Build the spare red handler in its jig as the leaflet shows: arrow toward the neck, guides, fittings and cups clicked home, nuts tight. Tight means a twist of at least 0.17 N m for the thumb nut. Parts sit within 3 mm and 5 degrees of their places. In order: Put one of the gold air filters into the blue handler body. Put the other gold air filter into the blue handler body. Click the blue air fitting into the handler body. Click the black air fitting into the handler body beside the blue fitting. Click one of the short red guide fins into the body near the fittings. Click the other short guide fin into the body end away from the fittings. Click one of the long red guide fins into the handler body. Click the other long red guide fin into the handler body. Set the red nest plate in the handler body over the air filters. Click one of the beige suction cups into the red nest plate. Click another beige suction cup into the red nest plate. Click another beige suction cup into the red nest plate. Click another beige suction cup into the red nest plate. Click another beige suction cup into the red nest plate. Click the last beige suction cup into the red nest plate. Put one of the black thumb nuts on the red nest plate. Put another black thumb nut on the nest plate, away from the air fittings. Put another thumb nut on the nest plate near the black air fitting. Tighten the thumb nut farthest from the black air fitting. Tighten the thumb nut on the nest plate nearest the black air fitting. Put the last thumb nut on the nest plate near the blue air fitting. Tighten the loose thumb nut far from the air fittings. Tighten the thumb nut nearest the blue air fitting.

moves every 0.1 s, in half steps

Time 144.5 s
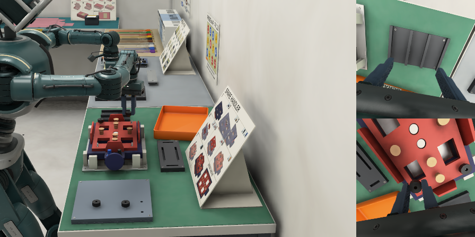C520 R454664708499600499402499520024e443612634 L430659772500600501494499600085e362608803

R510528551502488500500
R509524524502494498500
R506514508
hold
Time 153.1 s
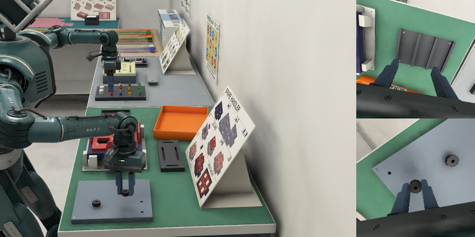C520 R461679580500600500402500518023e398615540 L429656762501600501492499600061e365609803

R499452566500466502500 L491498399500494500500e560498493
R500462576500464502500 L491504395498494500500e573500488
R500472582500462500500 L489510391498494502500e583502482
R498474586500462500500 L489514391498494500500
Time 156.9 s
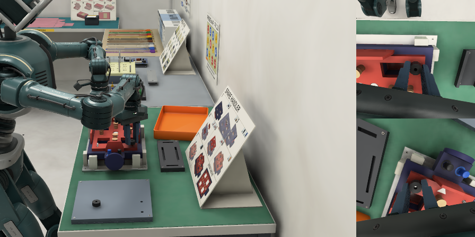C520 R459674658500600499418499443023e442619586 L425674713500600500524500597022e407617786

R500500500502610500500 L500500500500608498500
R500500500502610498500 L500500500500608498500
R500500500500610498500 L500500500502608500500e504486500
R500500500500610498500 L500500500502610498500
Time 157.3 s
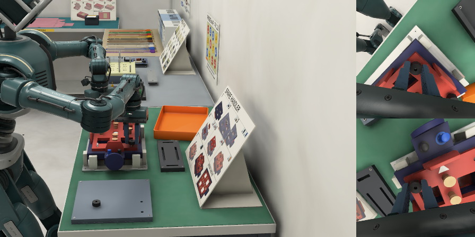C520 R460674658500600499402500522023e441622586 L425674713500600500587500549022e407615786

R500500500500608498500e500504502 L500500500500608498500
R500500500500608498500 L500500500502608498500
R500500500500610498500 L500500500502608498500
R500500500502610498500 L500500500500608498500
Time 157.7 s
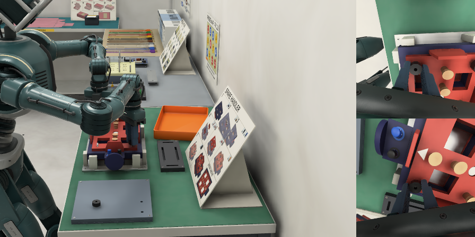C520 R460674658500600499449501586023e441624587 L425674713500600500596500471022e408614786

R500500500502610498500e498508500 L500500500500610498500
R500500500500610500500 L500500500500608498500
R500500500502612500500 L500500500500610498500e502490496
R500500500502610498500 L500500500500610498500
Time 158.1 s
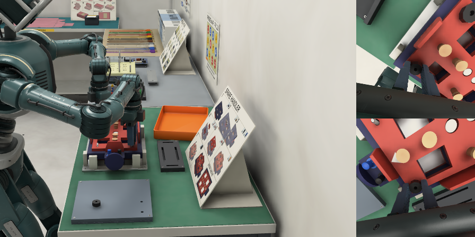C520 R460674658500600499529501596023e440626587 L425674713500600500543500410022e408613786

R500500500502608498500 L500500500500608498500
R500502500502610500500 L500500500500608498500
R500502500502610498500e498512504 L500500500500608498500e500488500
R500502500502610498500 L500500500500608498500
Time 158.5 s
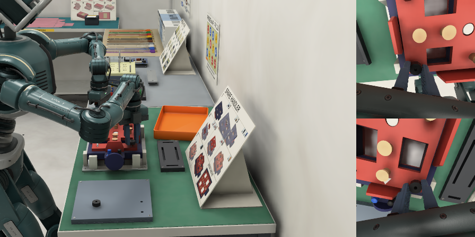C520 R460674658500600499590500544023e440630587 L425674713500600500465500406022e408611786

R500502500502604498500 L500500500500610498500
R500500500500564500500 L500500500500608498500
R500500500500524500500 L500500500502602498500
L500500500502562500500
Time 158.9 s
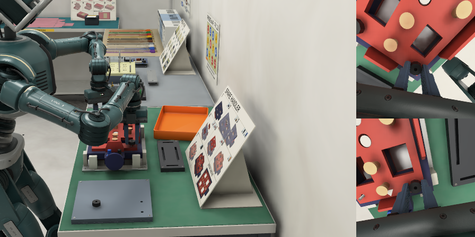C520 R460674658500600499600500506023e439632588 L425674713500600500410500456022e408610786

L500500500500522500500
hold
hold
R500500500500500500514 L500500500500500500515
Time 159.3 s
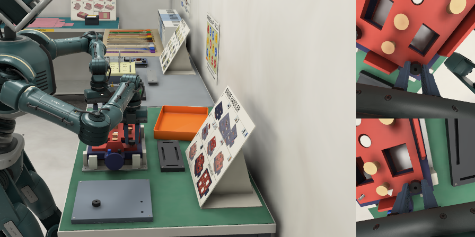C520 R460674658500600499600500506024e439632588 L425674713500600500409500460022e408610786

R500500500500500500509 L500500500500500500510
hold
hold
R500500500500492500500 L500500500500492500500
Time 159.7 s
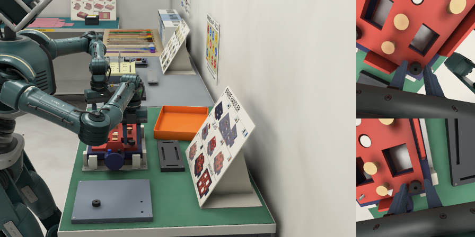C520 R460674658500600500600500507032e439632588 L425674713500600500409500459032e408610786

R500500500500454500500 L500500500500456500500e500494502
R500500500500414500500 L500500500500418500500
R500500500500396500500e504480496 L500500500500400500500
R500502500498394500500 L500500500500398500500
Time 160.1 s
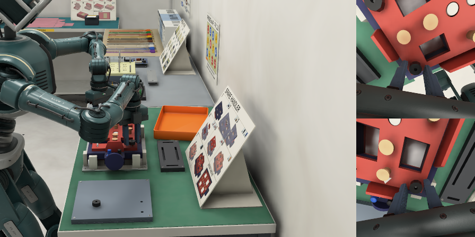C520 R460674658500600500577500564032e440629587 L425674713500600500448500415032e408610786

R500500502498392500500 L500500500500396500500
R500500502500392502500 L500500500500394500500
R500500500500392502500 L500500500498394500500
R500500498498392500500e504482496 L500500500498396500500e496502502
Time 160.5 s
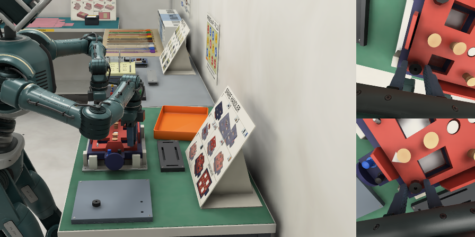C520 R460674658500600500507500600032e440627587 L425674713501600500524500403032e408612786

R500500500498392500500 L500500500500396500500
R500500500500390502500 L500500500500396502500
R500500500500392502500 L500500500500396502500
R500500500498392500500 L500500500500396500500
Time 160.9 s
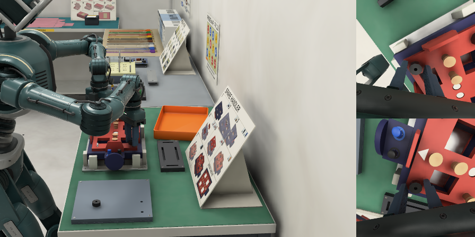C520 R460674658500600500432500573032e441624586 L425674713500600500586500448032e408614786

R500500500498392500500 L500502500500396500500e500504500
R500500500500392502500 L500500500498396500500
R500500500500394502500e502484498 L500500500498396500500
R500500500500392500500 L500500500500396500500
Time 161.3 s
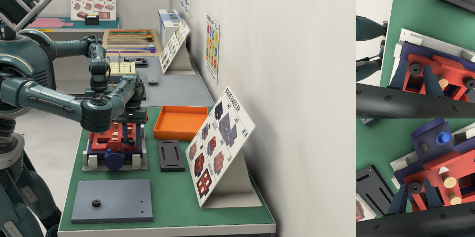C520 R460674658500600500400500501032e441621586 L425674713501600500597499524032e407615786

R500498500500392500500 L500500500500396502500
R500500500498392500500 L500500500500396502500
R500500500498394500500 L500500500500396500500e500502502
R500500500500394500500 L500500500500396500500
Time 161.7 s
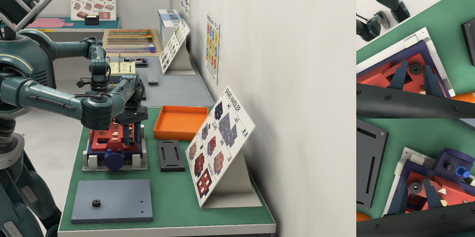C520 R459674658500600499430500428032e441620586 L425674713500600501552499586032e408616786

R500500500500392502500 L500500500498396500500
R500500500498390502500e502486500 L500500500498396500500
R500500500498392500500 L500500502500396500500
R500500500500392500500 L500500500500396500500
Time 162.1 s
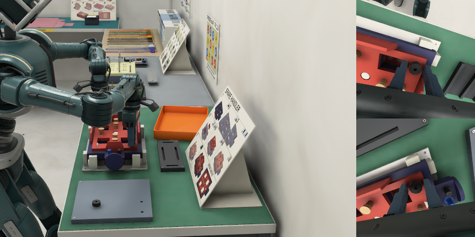C520 R459674658500600499505499400032e442617586 L425674713500600501476500597032e407618786

R500500500500392500500 L500500498498394500500e500504498
R500500500500392500500 L500500500498396500500
R500500500500392502500 L500500502500396502500
R500500500498400502500 L500500500500404502500
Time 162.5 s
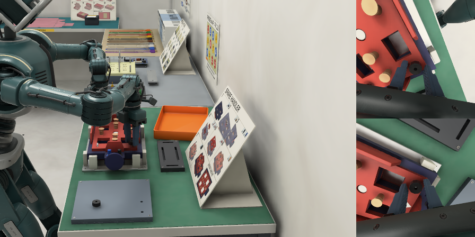C520 R460674658500600500575500434032e442617586 L425674713500600501415500552032e407620786

R500500500500438500500e502488502 L500502498500440500500
R500500500500476500500 L500500500
hold
L500500500500500500500
hold
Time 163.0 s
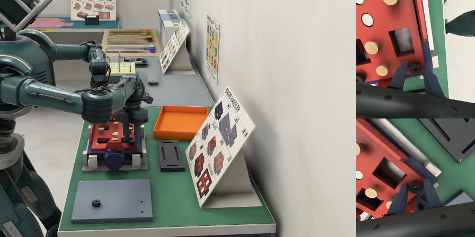C520 R460674658500600499586500450032e442615586 L425674713500600501407500536032e407621786

R500500500500502500468 L500500500500500500468
hold
hold
hold
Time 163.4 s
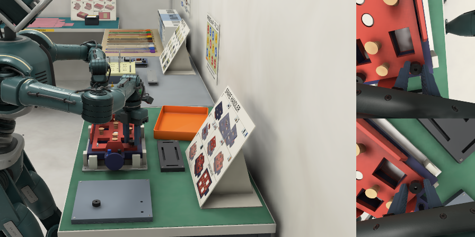C520 R460674658500600499586500449028e442615586 L425674713500600501407500536022e407621786

hold
hold
hold
hold
R500500500500524500500 L500500500500524500500
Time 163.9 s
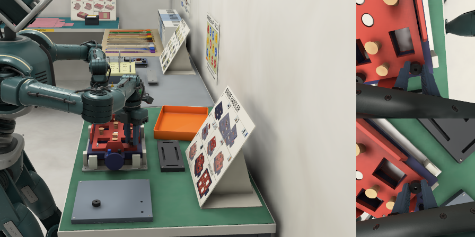C520 R460674658500600499585500447022e442615586 L425674713500600501408500538022e407621786

R500500500500566500500 L500500500500566500500e500490502
R500500500502598498500 L500500500500594500500
R500500500502608498500 L500500500500602500500
R500500500500608500500 L500500500500604500500
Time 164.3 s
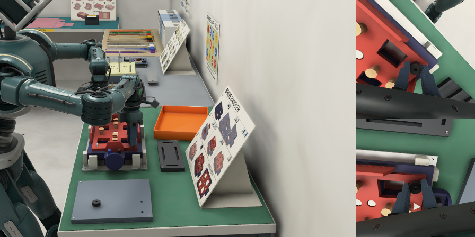C520 R460674658500600499529500404022e442616586 L425674713500600500453500588022e407619786

R500500500500608500500 L500500500500604500500e502490500
R500500500500608498500 L500500500500604500500
R500500500500608498500 L500500500500604498500
R500500500502608498500e500502502 L500500500500604498500
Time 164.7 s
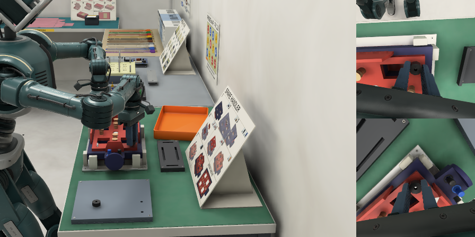C520 R460674658500600499450499413022e442619586 L425674713500600500529500596022e407618786

R500500500502610498500 L500500500502604498500
R500500500500608498500 L500500500502604498500e504488498
R500500500500608498500 L500500500500606498500
R500500500502608498500 L500500500500604500500
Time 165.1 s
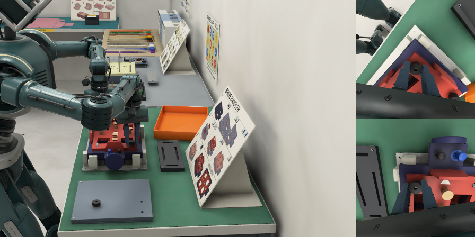C520 R460674658499600499403499476022e441620586 L425674713500600500588500547022e407616786

R500500500502608498500 L500500500502604498500
R500500500500610498500e498508498 L500500500502606498500
R500500500500608498500 L500500500502604498500e502490502
R500500500500608498500 L500500500500604498500
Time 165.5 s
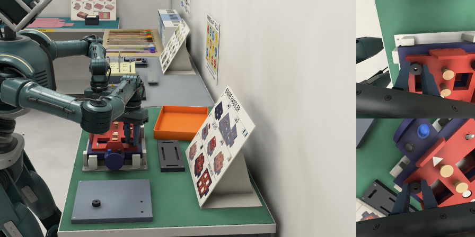C520 R459674658499600499416500555022e441622586 L425674713500600500596500471022e408614786

R500500500500610498500 L500500500500604498500
R500500500500610498500e498508500 L500500500500606498500e502490500
R500500500500610498500 L500500500500606498500
R500500500500608498500 L500500500500604498500
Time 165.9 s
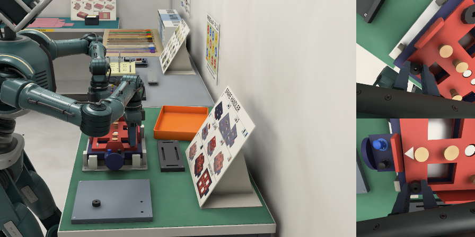C520 R459674658499600500483500599022e441625587 L425674713500600500547500412022e408613786

R500500500500608498500 L500500500500604498500
R500500500500610498500 L500500500500606498500e500490502
R500500500500610498500e498508502 L500502500500606498500
R500500500500610498500 L500502500500606498500
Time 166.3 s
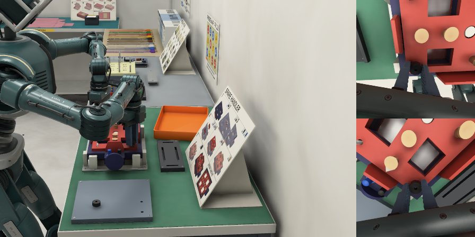C520 R459674658499600500560501580022e440628587 L425674713500600500470500405022e408611786

R500500500500610498500 L500502500500606498500
R500500500500610498500 L500502500500606498500
R500500500500608498500e498512502 L500502500500604498500
R500500500500584498500 L500502500500582498500
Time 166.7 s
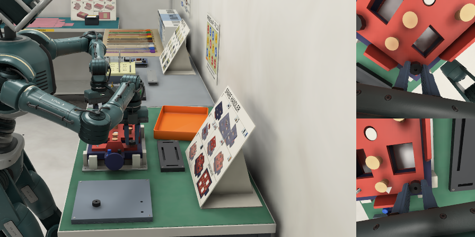C520 R459674658499600500599501513022e439631588 L425674713500600500412500452022e408610786

R500500500500540498500 L500502500500538500500
hold
hold
R500500500500500498515 L500502500500500500514
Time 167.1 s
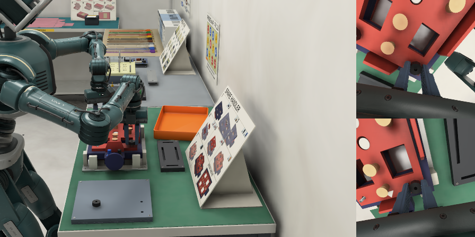C520 R459674658499600500600501502022e439632588 L425674713500600500408500461023e408610786

R500500500500500498510 L500502500500500500510
L500500500
hold
R500500500500492500500 L500500500500492500500
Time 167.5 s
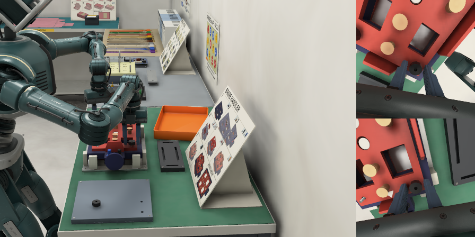C520 R459674658500600500600500503032e439632588 L425674713500600500408500461032e408610786

R500500500500456500500 L500500500500456500500
R500500500498418500500 L500500500500418500500e502498496
R500500500498400502500 L500500500500398500500
R500500500500396502500 L500500500500396500500
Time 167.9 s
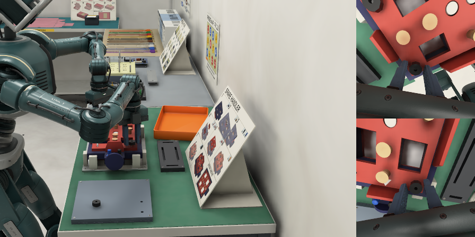C520 R459674658500600499581501559032e440630588 L425674713500600500447500415032e408610786

R502500500500394500500 L500500500500394500500
R500502500500394500500e504480498 L500500500500394500500
R500500500498396502500 L500500500500396500500
R500500500498396500500 L500500500498396500500
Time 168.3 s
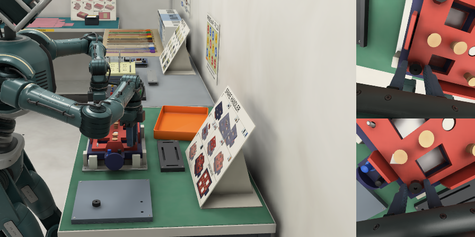C520 R460675658500600499515501599032e440626587 L425674713501600500523500403032e408612786

R500500500500394500500 L500500500498396500500
R500500500500396502500 L500500500500396502500e502500498
R500500500500396502500 L500500500500394502500
R500500500500396500500 L500500500500396500500
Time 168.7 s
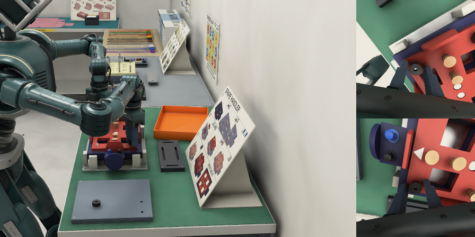C520 R460675658500600500441500580032e441624586 L425674713500600500585500447032e408613786

R500500500498396500500e502484496 L500500500500396500500
R500500500498396500500 L500500500498396500500
R500500500500396500500 L500500500498396500500
R500500500500396502500 L500500500500396502500
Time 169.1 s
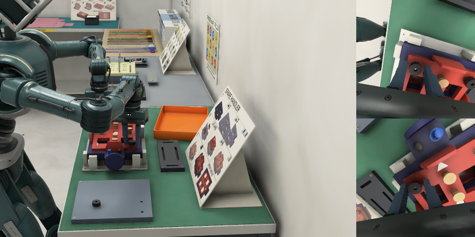C520 R459675658500600500401500515032e441622586 L425674713501600500597499523032e407615786

R500498500498396500500 L500500500500396502500e502502496
R500500500498396500500 L500500500500396500500
R500500500500396500500 L500500500500396500500
R500500500500396502500 L500500500498396500500
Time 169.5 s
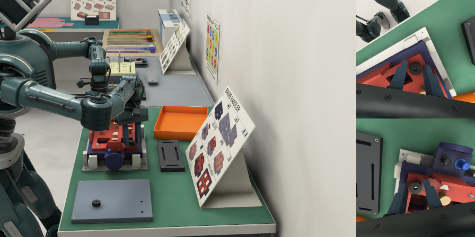C520 R460675658500600500419500441032e441620586 L425674713500600500553500585032e407616786

R500500500498394500500e502484498 L500500500498396500500
R500500500498394500500 L500500500500396500500
R500500500500396502500 L500500500500396500500e502504496
R500500500500396502500 L500500500498394500500
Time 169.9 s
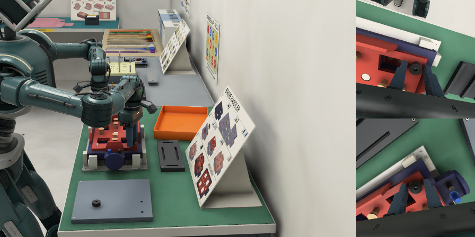C520 R460675658500600499485499401032e442618586 L425674713501600501478500597032e407618786

R500500500500396500500 L500500500498394500500
R500500500500396500500 L500500500500396502500
R500500500500396500500 L500500500500396502500e500504502
R500500500498402500500 L500500500498402500500
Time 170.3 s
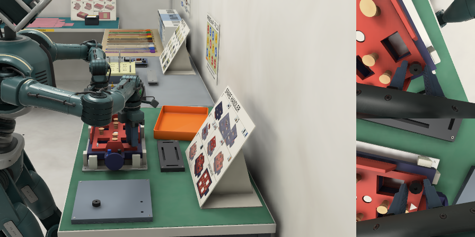C520 R460675658500600500559500419032e442617586 L425674713500600500415500553032e407620786

R500500500498438500500 L500500500500438500500
L500500500500480500500
hold
hold
L498500500500500500500
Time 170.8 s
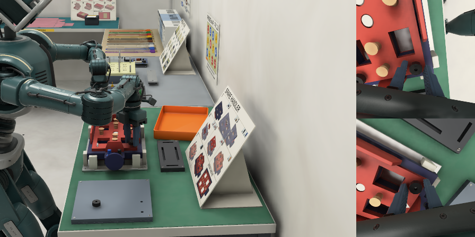C520 R460675658500600499572499431032e442616586 L425674713500600500407500538032e407620786

R500500500500500500468 L500500500500500500468
hold
hold
hold
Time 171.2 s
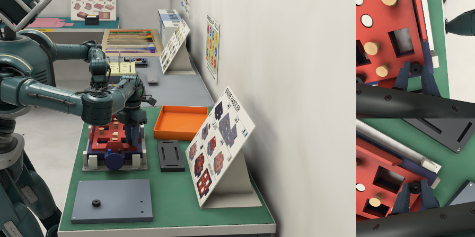C520 R460675658500600499572499431022e442616586 L425674713500600500407500537023e407620786

R500500500502524500500 L500502500500524500500
R500500500502564500500e500498500 L500502500500566500500
R500500500500594500500 L500502500500594500500
R500500500500604500500 L500502500500604500500
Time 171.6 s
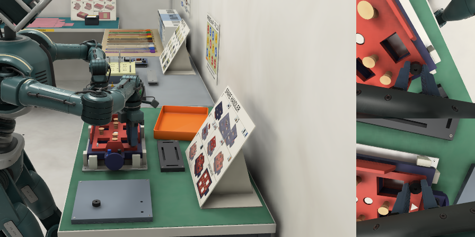C520 R460675658500600499539499408022e442616586 L425674713500600500430500572022e407620786

R500500500502604500500 L500502500500604500500e502488500
R500500500502604498500 L500502500500604498500
R500500500500606498500 L500502500502606498500
R500500500502606498500e500504502 L500502500502606498500
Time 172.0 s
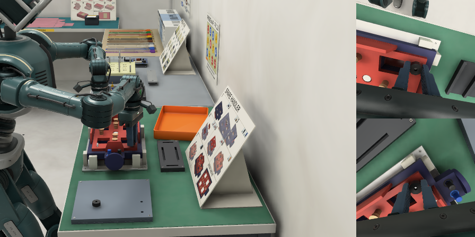C520 R460675658500600499462499407022e442619586 L425674713500600500501500600022e407618786

R500500500502604498500 L500502500500604500500
R500500500502604498500 L500502500500604500500
R500500500502606498500 L500502500502606500500e504488500
R500500502502604498500 L500502500502604498500
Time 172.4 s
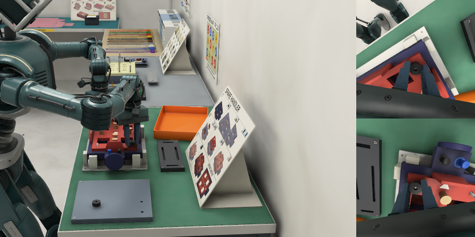C520 R460675658500600499408499461022e441620586 L425674713500600500572500570022e407616786

R500500502502604498500e498506498 L500502500500604498500
R500500502502604498500 L500502500500604498500
R500500500502606498500 L500502500502606498500
R500500500500604498500 L500502500502606498500
